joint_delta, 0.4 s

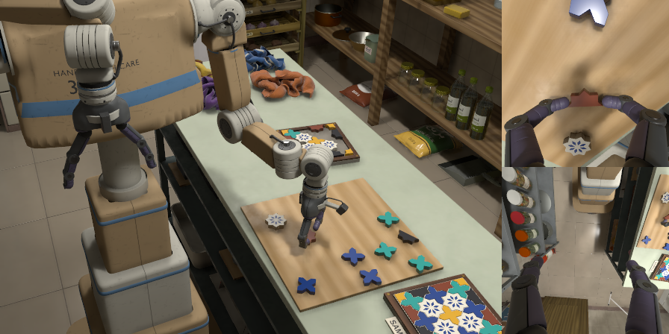R joints 130 -3 -110 72 -84 44 70, 401 -83 1239, 0 0 -100, 0 100 0, 126, tips 0 -74 146, 0 74 147. L joints 2 4 12 94 33 -97 83, 306 401 824, 0 0 -100, 62 -79 0, 45, tips 0 31 130, 0 -30 130. Torso joints 632. Base. Camera 1271 -207 1843, -74 34 -58, 41 91 0

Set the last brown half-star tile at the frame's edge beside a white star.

L499493508491501513496488t500493500i500505500 B500500500
